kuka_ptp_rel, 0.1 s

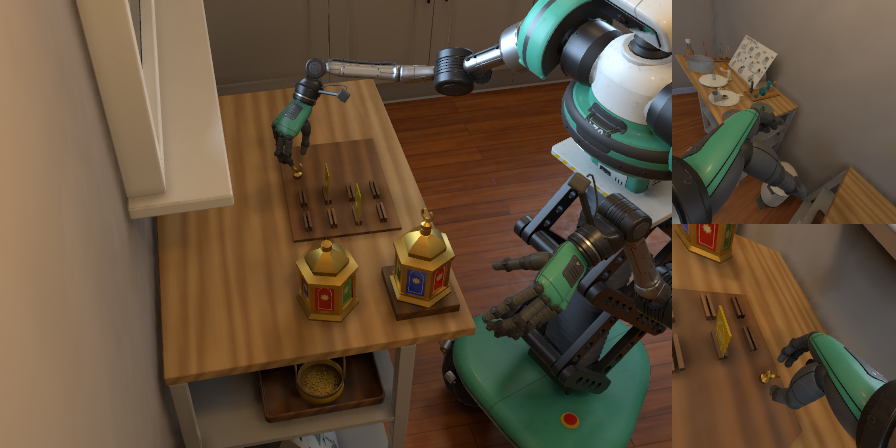R joints 21 44 20 57 65 -71 -60, 470 -582 77, 0 2 -100, 94 33 1, 38, tips 15 20 124, 24 73 125, 6 73 125, -10 40 66, -21 39 59. L joints 24 12 4 132 12 -88 70, 534 217 392, 59 -56 -58, -70 -71 -3, 96, tips 15 12 123, 21 -106 124, 4 -106 125, -13 -107 122, -28 -104 102. Torso joints 277. Base. Camera 1137 772 1298, -36 -62 -70, -86 50 -1

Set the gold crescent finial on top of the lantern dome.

R: PTP_REL {A1 0.35, A2 -0.29, A3 -0.44, A4 -0.76, A5 -0.29, A6 0.53, A7 -0.39}
R: GRIP(38.2)
